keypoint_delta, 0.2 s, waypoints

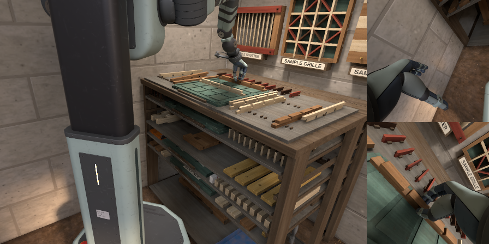R 299 270 1206, 3 100 -4, 82 0 58, 16, tips 13 21 105, 20 50 105, 6 50 106, -8 36 47. L -422 659 942, -2 100 7, 19 7 -98, 81, tips 13 10 103, 18 -89 104, 3 -89 105, -11 -90 102. Base. Camera 1150, 1 40 92, 100 -3 0

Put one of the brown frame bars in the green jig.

R500500500488500492512501508t500494500i500509500m500510500r500499503 L500500500 B500500500
